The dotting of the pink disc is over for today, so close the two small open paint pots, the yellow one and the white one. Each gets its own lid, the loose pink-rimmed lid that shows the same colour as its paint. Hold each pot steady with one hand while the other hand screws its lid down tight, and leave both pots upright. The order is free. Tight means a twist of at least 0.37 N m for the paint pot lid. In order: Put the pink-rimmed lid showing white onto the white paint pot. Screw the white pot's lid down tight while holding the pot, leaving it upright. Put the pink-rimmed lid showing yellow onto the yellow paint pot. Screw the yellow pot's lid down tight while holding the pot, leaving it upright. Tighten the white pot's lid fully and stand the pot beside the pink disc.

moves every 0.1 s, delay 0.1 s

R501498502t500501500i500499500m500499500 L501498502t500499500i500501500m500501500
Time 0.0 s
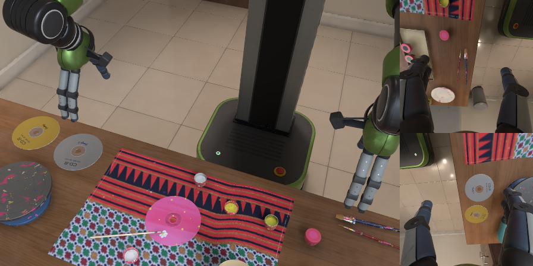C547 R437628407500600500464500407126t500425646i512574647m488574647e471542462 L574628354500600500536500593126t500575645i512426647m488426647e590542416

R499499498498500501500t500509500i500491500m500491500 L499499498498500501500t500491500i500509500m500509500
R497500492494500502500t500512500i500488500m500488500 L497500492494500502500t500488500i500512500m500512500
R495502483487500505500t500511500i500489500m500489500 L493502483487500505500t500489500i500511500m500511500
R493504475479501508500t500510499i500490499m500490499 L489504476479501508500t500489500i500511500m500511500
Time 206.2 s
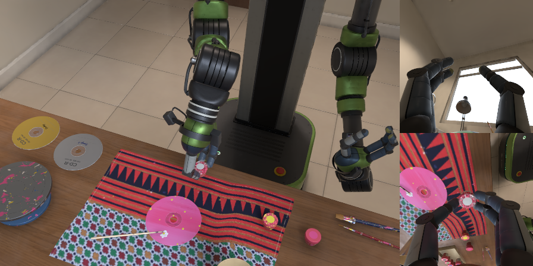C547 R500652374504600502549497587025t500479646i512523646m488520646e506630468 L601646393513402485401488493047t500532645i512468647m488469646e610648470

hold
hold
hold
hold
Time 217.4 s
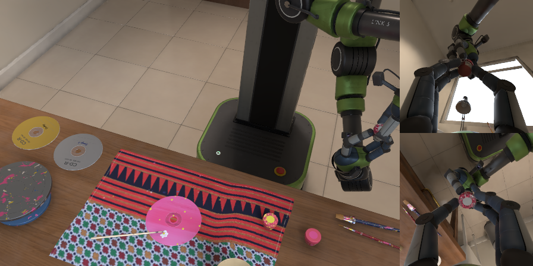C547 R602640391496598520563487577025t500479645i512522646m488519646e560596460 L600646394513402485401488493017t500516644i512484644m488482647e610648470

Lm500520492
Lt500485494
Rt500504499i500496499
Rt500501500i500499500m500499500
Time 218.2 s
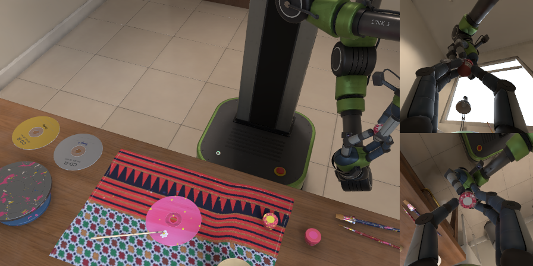C547 R602640391496598520563487577028t500477646i512525646m488521647e560596460 L600646394513402485401488493016t500516644i512484644m488482647e610648470

Rt500495500i500505500m500506500
Ri500502500
Rt500498500i500499500
Ri500499500m500501500
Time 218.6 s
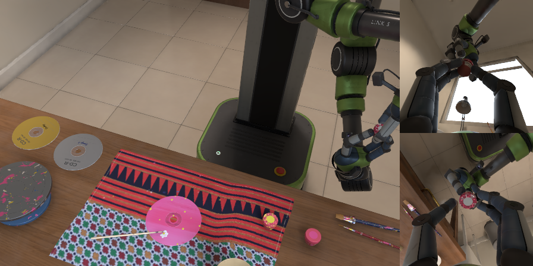C547 R602640391496598520563487577038t500472646i512529646m488527647e560596460 L600646394513402485401488493016t500516644i512484644m488482647e610648470

Ri500499500
hold
hold
R499498502499496498500
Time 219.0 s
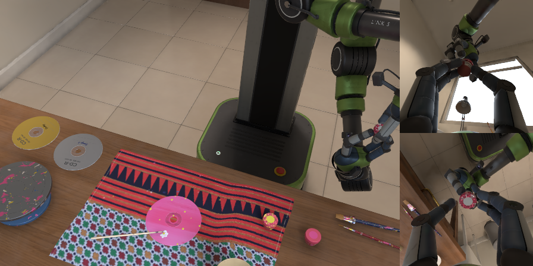C547 R602640391496598520563487577039t500472646i512528646m488528647e560596460 L600646394513402485401488493016t500516644i512484644m488482647e610648470

R498497503499490496500
R498497503499483493500
R498497503499477492500
R499497502499479493500
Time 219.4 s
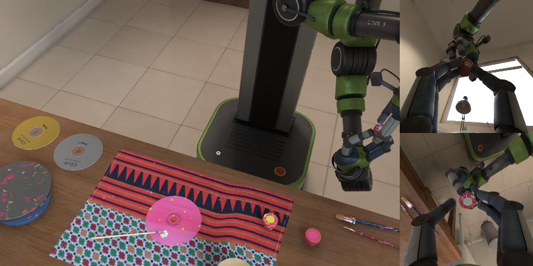C547 R601639392498598518554486583039t500472646i512528646m488528647e558602462 L600646394513402485401488493016t500516644i512484644m488482647e610648470

R499498502500484496500 Lt500486495i500507497
R499499502500491498500
hold
hold
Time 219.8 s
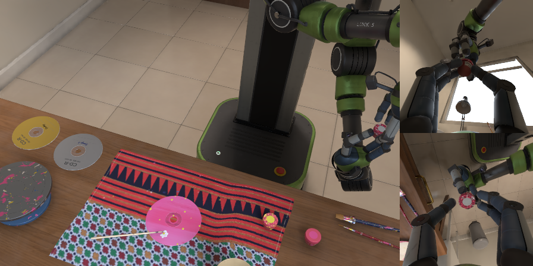C547 R601639392499598518538484591039t500472646i512528646m488528647e556605463 L600646394513402485401488493016t500516644i512484644m488482647e610648470

hold
hold
R500500501499500499500t500505500i500495500m500495500
R500500501498500499500
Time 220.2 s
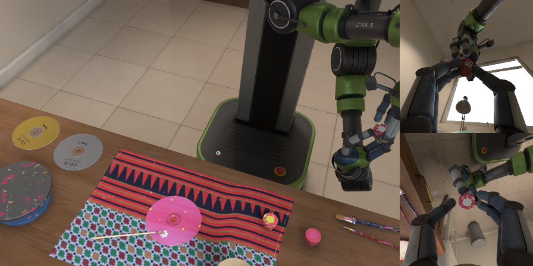C547 R601639392500598518538484591039t500472646i512528646m488527647e556605463 L600646394513402485401488493016t500516644i512484644m488482647e610648470

R500500501498500498500t500505500m500495500
R500500501498500499500t500505500i500495500m500495500
Rt500505500i500496500m500495500
Rt500501500i500495500m500495500
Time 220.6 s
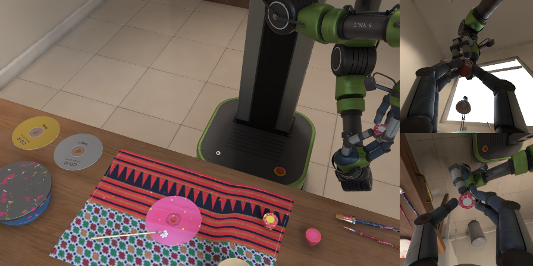C547 R601639392501599516537485591027t500478646i512522647m488522647e556607464 L600646394513402485401488493016t500516644i512485644m488482647e610648470

Rt500502499i500499499m500499499
R500500501500501500500t500510497i500494498m500493498
R500500501499502500500t500518493i500488496m500488496
R499499501499503500500t500522490i500483494m500483494
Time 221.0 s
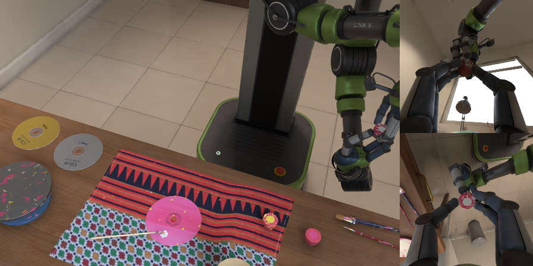C547 R602640392501599516538485591025t500479646i512522646m488520647e556607464 L601646394513402485401488493016t500516644i512485644m488482647e610648470

Rt500521491
R499499501500502500500
Rt500519492i500482494m500483494
hold
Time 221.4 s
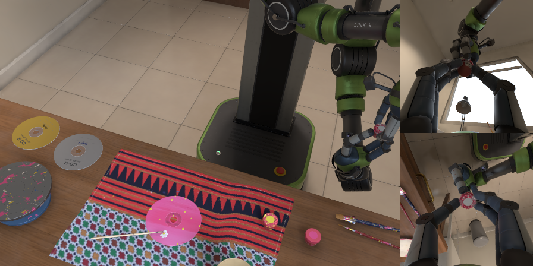C547 R601640392501599515540485590023t500481644i512522646m488520646e556606464 L601646394513402485401488493016t500516644i512485644m488482647e610648470

R500499501
hold
Rt500521491i500480493m500481493 Lt500483493i500509497m500523490
R500499502499504501500t500523489i500479492m500479492 Lt500480491i500511496m500526488
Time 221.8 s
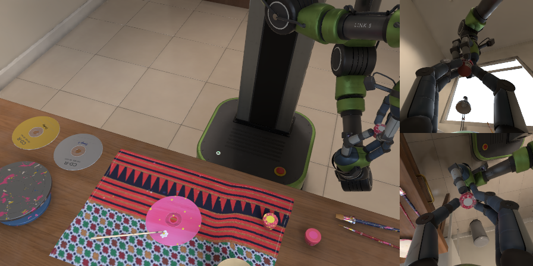C547 R601640392501599516541485590023t500481644i512521646m488520646e556606464 L601646394513402485401488493016t500516644i512485644m488482647e610648470

R500500502499508501500t500524489 Lt500479491
R499500502499516502500
R499501502499521503500 Lt500477488i500512496m500523490
R499501502499520503500
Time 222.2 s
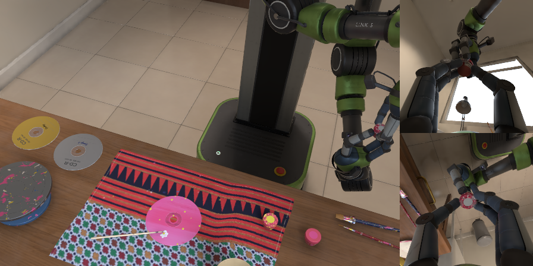C547 R602640392502599515549486586022t500481644i512521646m488520646e557605463 L601646394513402485401488493015t500516644i512485644m488482647e610648470

R500501501499516502500
R499500501500510501500
hold
hold
